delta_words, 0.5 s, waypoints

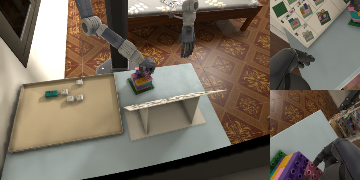R 95 750 604, 8 98 -19, 91 1 42, 14, tips 14 26 124, 15 67 124, 6 45 62, -10 43 56, -22 42 51. L 311 703 768, 0 100 0, -3 0 100, 96, tips 15 12 123, 21 -106 124, 4 -106 125, -12 -107 122, -28 -104 102. Base. Camera 836, 3 84 55, 100 -4 0

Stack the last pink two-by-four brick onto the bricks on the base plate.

R down 4 tipaway 0 open 8t500495500i500505500m500500500r500500500l500500500 L down 1t500500500i500500500m500500500r500500500 B500500500
